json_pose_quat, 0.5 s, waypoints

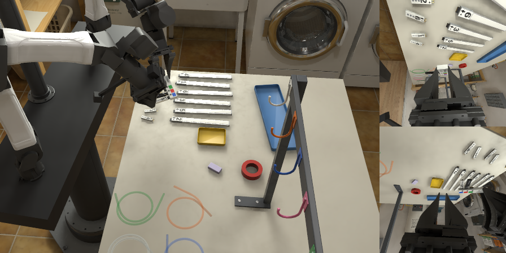R 361 -87 172, 50 25 -83, -30 95 11, 14. L 365 75 133, 36 -53 -77, 86 50 7, 23. Camera 605 -838 961, -11 65 -75, 99 17 0
{"right": {"position": [0.361, -0.087, 0.172], "rotation": [0.275, -0.130, 0.948, 0.094], "gripper": 0.014}, "left": {"position": [0.365, 0.075, 0.133], "rotation": [0.309, 0.478, 0.810, -0.142], "gripper": 0.023}}

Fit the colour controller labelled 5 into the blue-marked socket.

{"right": {"position": [0.409, -0.152, 0.191], "rotation": [0.286, -0.062, 0.953, 0.073]}, "left": {"position": [0.487, 0.122, 0.128], "rotation": [0.328, 0.444, 0.821, -0.142], "gripper": 0.013}}
